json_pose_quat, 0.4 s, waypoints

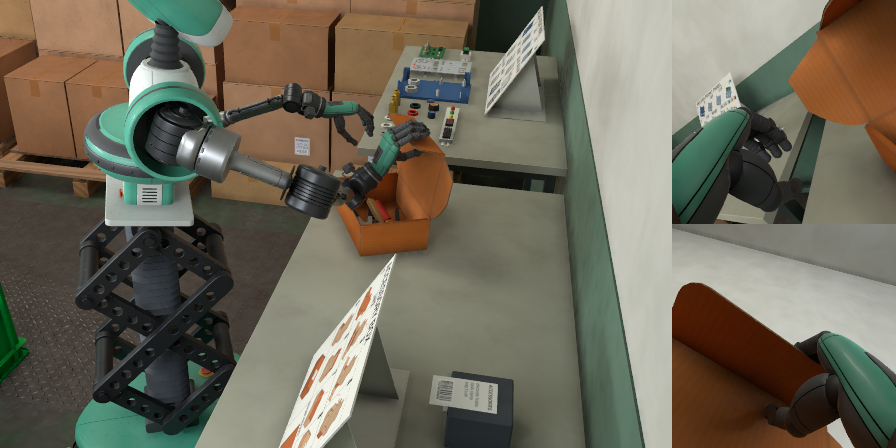R 633 -32 249, 100 2 10, -10 0 100, 37, tips 15 20 124, 21 72 126, 4 72 125, -12 72 122, -28 76 110. L 558 242 147, 50 -9 -86, -87 0 -50, 33, tips 15 -23 124, 21 -71 125, 4 -71 126, -12 -72 122, -28 -73 109. Base. Camera 8 -1671 993, 21 84 -49, 97 -24 2
{"right": {"position": [0.633, -0.032, 0.249], "rotation": [0.517, 0.469, 0.481, 0.530], "gripper": 0.037, "thumb": [0.015, 0.020, 0.124], "index": [0.021, 0.072, 0.126], "middle": [0.004, 0.072, 0.125], "ring": [-0.012, 0.072, 0.122], "little": [-0.028, 0.076, 0.110]}, "left": {"position": [0.558, 0.242, 0.147], "rotation": [0.154, -0.675, 0.690, -0.212], "gripper": 0.033, "thumb": [0.015, -0.023, 0.124], "index": [0.021, -0.071, 0.125], "middle": [0.004, -0.071, 0.126], "ring": [-0.012, -0.072, 0.122], "little": [-0.028, -0.073, 0.109]}, "base": [0.000, 0.000, 0.000]}

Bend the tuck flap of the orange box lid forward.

{"right": {"position": [0.630, -0.034, 0.252], "rotation": [0.500, 0.501, 0.494, 0.504], "gripper": 0.044, "thumb": [0.015, 0.013, 0.124], "index": [0.021, 0.073, 0.125], "middle": [0.004, 0.073, 0.125], "ring": [-0.012, 0.073, 0.122], "little": [-0.027, 0.080, 0.109]}, "left": {"position": [0.558, 0.241, 0.147], "gripper": 0.036, "thumb": [0.015, -0.021, 0.124], "index": [0.021, -0.073, 0.125], "middle": [0.004, -0.073, 0.126], "ring": [-0.012, -0.073, 0.122], "little": [-0.028, -0.075, 0.109]}}
